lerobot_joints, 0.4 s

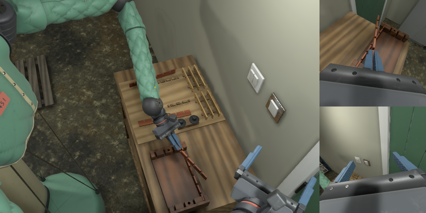R joints 44 32 -3 104 -100 66 -25, 879 -306 691, 65 75 -12, 76 -65 7, 110. L joints 69 44 -109 112 9 -27 -117, 703 42 132, 51 -60 -62, -78 -62 -4, 5. Torso joints 890. Camera 612 -566 1285, 1 58 -81, 100 -2 0
{"right_j1.pos": 44.4, "right_j2.pos": 32.5, "right_j3.pos": -3.3, "right_j4.pos": 103.9, "right_j5.pos": -99.7, "right_j6.pos": 65.6, "right_j7.pos": -24.8, "right_grip.pos": 100, "left_j1.pos": 69.3, "left_j2.pos": 44.4, "left_j3.pos": -109.0, "left_j4.pos": 112.1, "left_j5.pos": 9.2, "left_j6.pos": -26.8, "left_j7.pos": -117.3, "left_grip.pos": 4, "t1.pos": 890.4}

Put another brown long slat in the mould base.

{"right_j1.pos": 44.4, "right_j2.pos": 32.5, "right_j3.pos": -3.3, "right_j4.pos": 104.0, "right_j5.pos": -99.6, "right_j6.pos": 65.6, "right_j7.pos": -24.8, "right_grip.pos": 100, "left_j1.pos": 81.2, "left_j2.pos": 36.9, "left_j3.pos": -122.2, "left_j4.pos": 105.7, "left_j5.pos": 18.1, "left_j6.pos": -8.9, "left_j7.pos": -123.8, "left_grip.pos": 0, "t1.pos": 890.5}
